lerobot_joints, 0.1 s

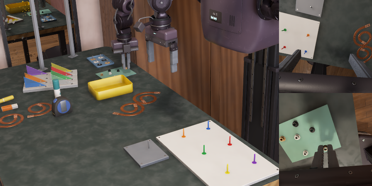R joints 14 121 -70 118 -31 7 28, 202 -533 40, 1 0 -100, -94 34 -1, 9. L joints 150 -2 -128 113 -31 42 -154, 374 -34 248, 0 0 -100, 0 -100 0, 110. Torso joints 708. Base. Camera 1212 1092 811, -50 -75 -43, -82 57 -6
{"right_j1.pos": 14.4, "right_j2.pos": 121.1, "right_j3.pos": -70.0, "right_j4.pos": 117.6, "right_j5.pos": -30.9, "right_j6.pos": 6.7, "right_j7.pos": 27.6, "right_grip.pos": 8, "left_j1.pos": 149.9, "left_j2.pos": -1.5, "left_j3.pos": -128.0, "left_j4.pos": 112.7, "left_j5.pos": -30.9, "left_j6.pos": 42.2, "left_j7.pos": -153.7, "left_grip.pos": 100, "t1.pos": 707.6, "forward.pos": 0.0, "left.pos": 0.0, "turn_left.pos": 0.0}

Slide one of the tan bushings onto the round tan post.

{"right_j1.pos": 14.6, "right_j2.pos": 121.5, "right_j3.pos": -69.8, "right_j4.pos": 117.8, "right_j5.pos": -31.2, "right_j6.pos": 7.2, "right_j7.pos": 27.6, "right_grip.pos": 0, "left_j1.pos": 149.9, "left_j2.pos": -1.6, "left_j3.pos": -128.0, "left_j4.pos": 112.6, "left_j5.pos": -30.9, "left_j6.pos": 42.2, "left_j7.pos": -153.6, "left_grip.pos": 100, "t1.pos": 707.6, "forward.pos": 0.0, "left.pos": 0.0, "turn_left.pos": 0.0}
